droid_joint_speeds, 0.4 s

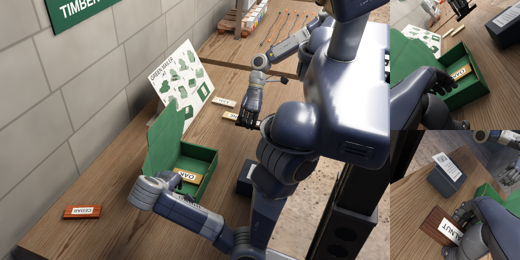R joints 88 99 -126 110 -47 52 69, 276 -290 976, 8 2 -100, -18 98 0, 45, tips 15 14 124, 21 76 125, 4 74 126, -13 73 121, -28 70 109. L joints 54 18 -40 101 63 -108 -72, 385 178 977, 3 -17 -99, -15 97 -17, 63, tips 15 -8 124, 21 -85 125, 4 -86 125, -13 -86 122, -28 -88 110. Torso joints 685. Base. Camera 50 733 1767, 33 -70 -63, -91 -42 -1

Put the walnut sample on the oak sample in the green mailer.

[-0.88, -0.06, 0.02, 0.05, -0.11, -0.62, 0.89, 0.68, 0.000, 0.000, 0.000, 0.000, 0.000, 0.000, 0.000, 0.000, 0.000, 0.000, 0.000, 0.000, 0.000, 0.000, 0.000, 0.01, -0.02, 0.00, -0.01, -0.01, 0.00, -0.02, 0.35, 0.000, 0.000, 0.000, 0.000, 0.000, 0.000, 0.000, 0.000, 0.000, 0.000, 0.000, 0.000, 0.000, 0.000, 0.000, 0.006, 0.000, 0.000, 0.000]
